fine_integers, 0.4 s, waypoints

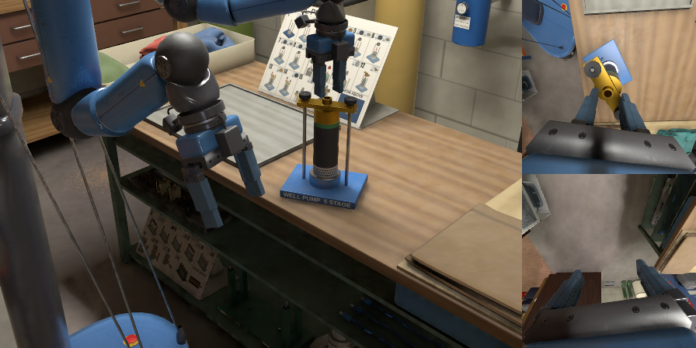R 293 -495 288, 24 -27 -93, 75 66 0, 94. L 594 -34 260, 0 0 -100, 96 29 0, 39. Base. Camera 156 -1302 794, 19 85 -49, 97 -23 -2
29309,-49481,28767,11455,25487,-2159,9400,59444,-3435,26045,-18650,-25230,17,3905,0,0,0

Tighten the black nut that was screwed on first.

29298,-49471,28773,11454,25487,-2156,9400,63143,-6035,25807,-16253,-26902,44,3905,4,-4,2
